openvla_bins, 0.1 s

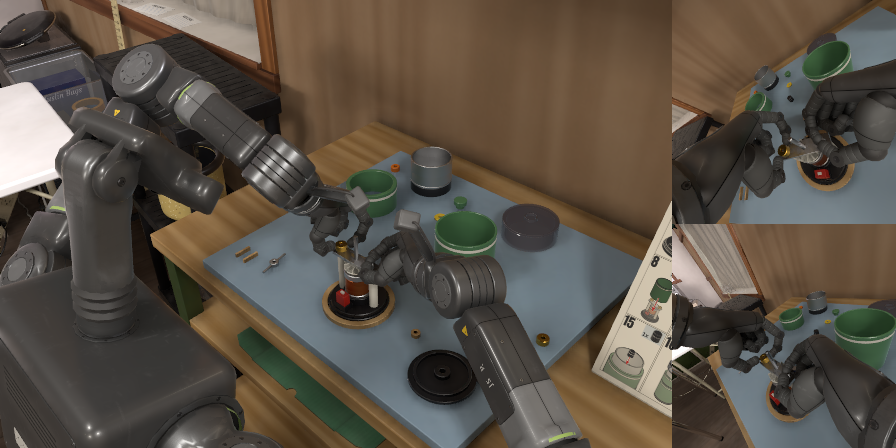R 40 65 997, -73 32 60, 35 -58 74, 0, tips 19 40 105, 19 53 105, 7 44 65, -10 42 59, -22 40 53. L 6 40 1030, 6 81 59, -50 53 -68, 0, tips 6 -37 106, 29 -59 108, 7 -44 70, -10 -41 63, -21 -40 56. Base. Camera 745, -6 -81 -59

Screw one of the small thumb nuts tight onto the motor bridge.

128 128 128 128 128 128 1 128 128 128 128 128 128 128 128 128 128 128 128 128 128 128 128 128 128 128 128 128 16 131 129 128 126 126 128 128 128 128 128 128 128 128 128 128 128 128 128
